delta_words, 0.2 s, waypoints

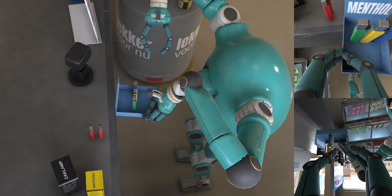R 97 973 784, -2 62 -78, 100 -3 -5, 32, tips 0 -25 145, 12 24 147, -12 24 147. L 76 1081 586, -50 86 -1, 4 3 100, 0, tips 0 7 145, 12 -7 146, -12 -7 146. Camera 1163, 6 86 51, 100 -7 0

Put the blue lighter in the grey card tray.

R right 3 up 4 away 6 tipaway 0 open 1t500500500i500500500m500500500 L left 61 up 27 near 5 tipaway 0t500477486i500519490m500520489
